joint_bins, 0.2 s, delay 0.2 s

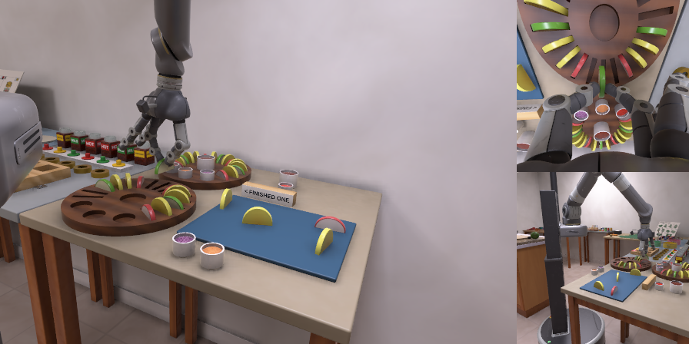R joints 63 45 36 104 -42 46 -67, 522 -297 107, 8 7 -99, 74 67 10, 6, tips 0 -17 176, 30 114 166, 0 13 178, -30 115 165. Torso joints 870. Base. Camera -326 -196 333, 88 -38 -29, -38 -92 7

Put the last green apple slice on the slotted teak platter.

126 134 125 127 124 124 132 0 128 128 128 128 128 128 128 128 128 128 128 128 128 128 128 128
